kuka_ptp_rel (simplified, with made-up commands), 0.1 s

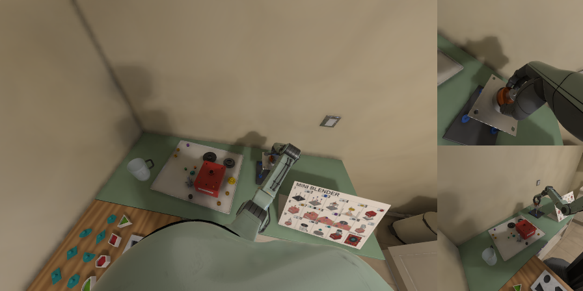R joints 67 30 76 14 -69 -25, 411 -614 191, 1 -6 -100, 73 -69 4, 46, tips 21 25 149, 31 89 150, 7 91 150, -13 51 67. Torso joints 826. Base. Head -29 49. Camera 99 -39 953, 57 -31 -76, -48 -88 0

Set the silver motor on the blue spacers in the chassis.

PTP_REL {A1 0.07, A2 -0.09, A3 -0.44, A4 0.11, A5 0.50, A6 -0.21}
GRIP(30.4)
